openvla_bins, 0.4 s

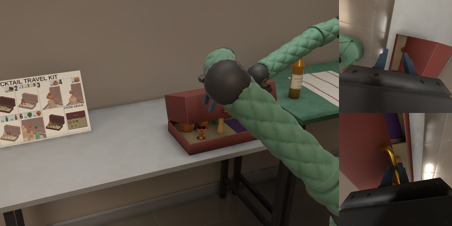R 306 -20 1747, -22 63 74, 35 76 -55, 16. L 158 -32 1610, -23 83 51, -39 -56 73, 40. Base. Camera 956, 0 -89 -45

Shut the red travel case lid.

134 174 134 143 131 129 38 128 128 128 128 128 128 93 128 128 128
